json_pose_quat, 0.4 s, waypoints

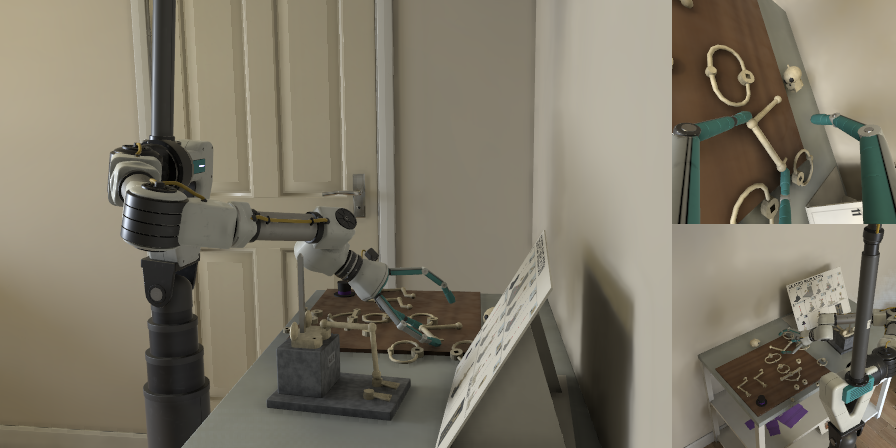R 671 -123 48, 73 36 -58, 64 -65 41, 106, tips 0 -62 199, 45 26 199, -54 34 199. Camera 897 -1583 485, -28 95 -16, 96 28 -3
{"arm": {"position": [0.671, -0.123, 0.048], "rotation": [0.016, 0.783, 0.418, 0.460], "gripper": 0.106, "thumb": [0.000, -0.062, 0.199], "index": [0.045, 0.026, 0.199], "middle": [-0.054, 0.034, 0.199]}}

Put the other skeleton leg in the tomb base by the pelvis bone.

{"arm": {"position": [0.673, -0.140, 0.091], "rotation": [-0.034, 0.819, 0.366, 0.440], "gripper": 0.091, "thumb": [0.000, -0.055, 0.199], "middle": [-0.048, 0.025, 0.199]}}
